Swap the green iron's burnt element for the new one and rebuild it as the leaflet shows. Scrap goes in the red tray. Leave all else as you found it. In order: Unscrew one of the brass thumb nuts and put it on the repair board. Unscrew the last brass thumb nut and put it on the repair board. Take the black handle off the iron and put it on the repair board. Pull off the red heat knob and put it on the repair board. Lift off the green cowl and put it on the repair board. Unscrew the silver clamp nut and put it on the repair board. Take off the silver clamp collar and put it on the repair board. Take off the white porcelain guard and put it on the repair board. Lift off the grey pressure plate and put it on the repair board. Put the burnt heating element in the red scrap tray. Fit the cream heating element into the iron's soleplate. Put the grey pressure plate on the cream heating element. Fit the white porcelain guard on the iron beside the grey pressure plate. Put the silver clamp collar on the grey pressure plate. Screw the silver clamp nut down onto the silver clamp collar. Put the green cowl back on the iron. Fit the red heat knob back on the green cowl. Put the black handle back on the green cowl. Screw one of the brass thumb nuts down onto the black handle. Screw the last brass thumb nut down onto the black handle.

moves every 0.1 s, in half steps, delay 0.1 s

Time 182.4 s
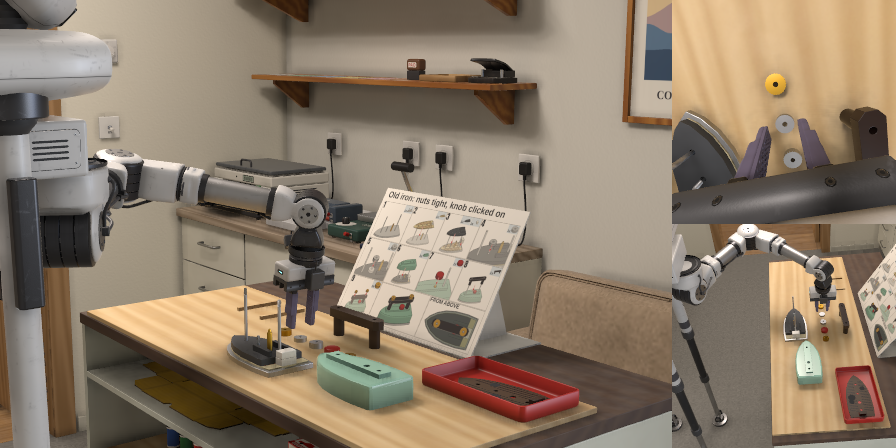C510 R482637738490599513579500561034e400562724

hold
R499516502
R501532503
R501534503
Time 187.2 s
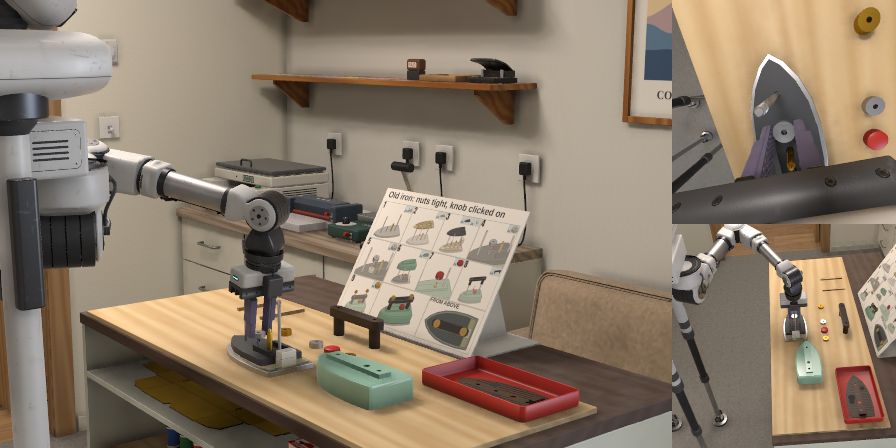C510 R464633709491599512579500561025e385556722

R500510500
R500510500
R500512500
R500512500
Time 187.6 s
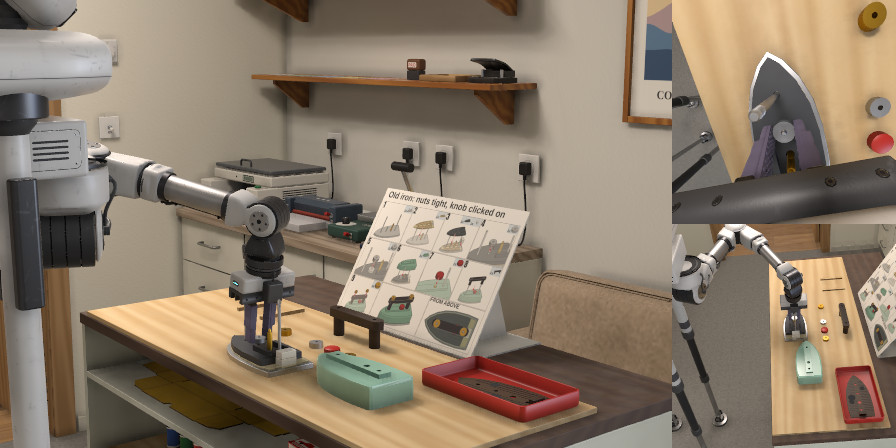C510 R464635709491599512579500561025e385557722

R500508500
R500504500
hold
hold
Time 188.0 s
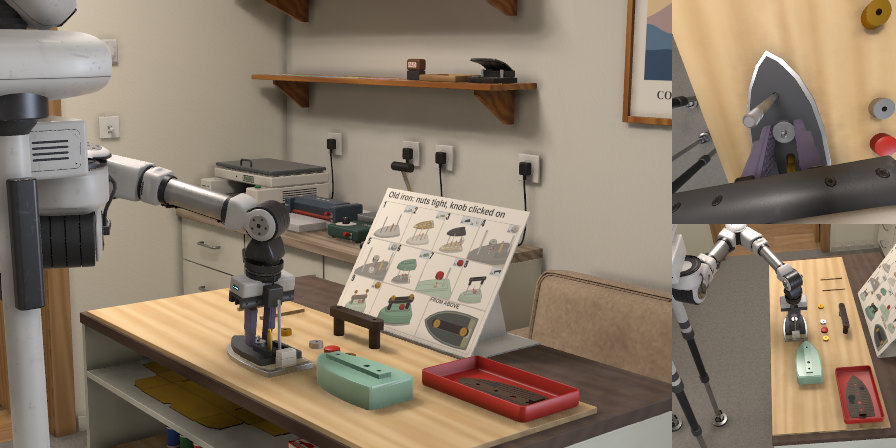C510 R464637709491599513579500561025e385558722

R500502500500500500510
hold
hold
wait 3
R500488500
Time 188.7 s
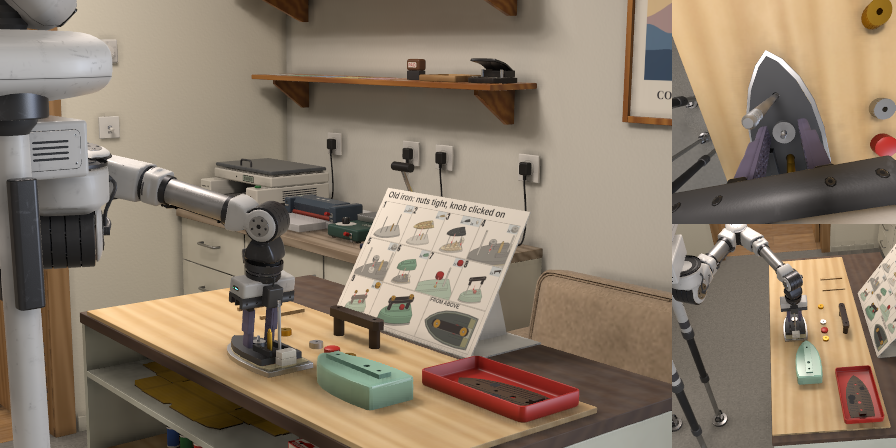C510 R464637709491599513579500561035e385558722

R500464500
R515450510
R544452532498500499500
R569472548497500498500
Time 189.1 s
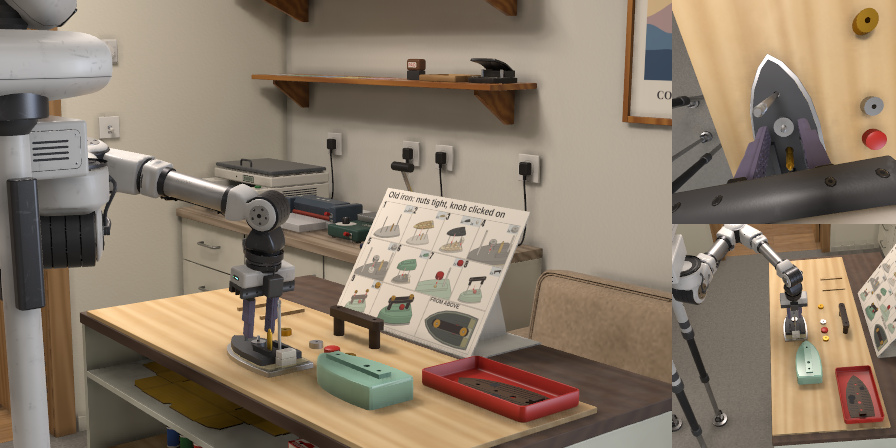C510 R465631710491599513579500561035e385555722

R582494557497500498500
R579512555497500498500
R571524549497500498500
R556532539
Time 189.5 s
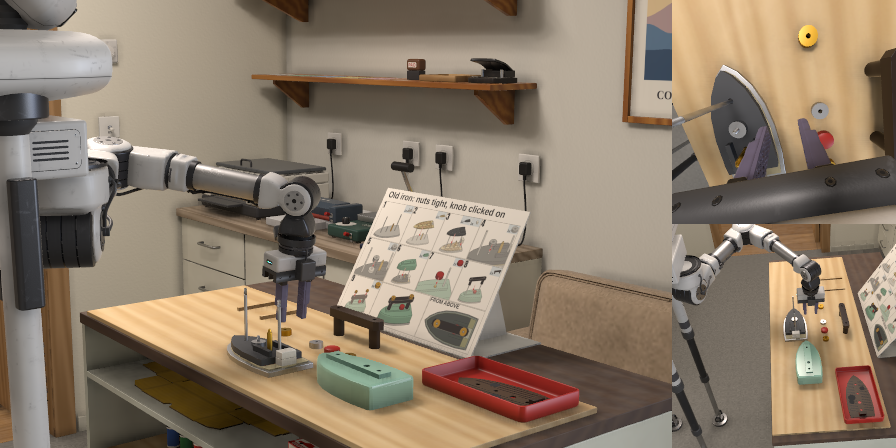C510 R481628721492599510579500561035e397556723

R539536528499500497500
R522534517499500497500
R511526509
R505516503
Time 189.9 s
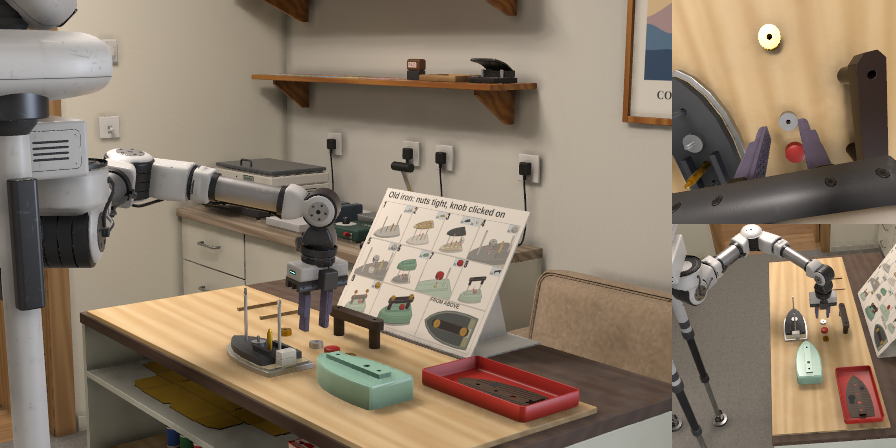C510 R489635727493599508579500561035e405562724

R502508501
hold
hold
R500516500
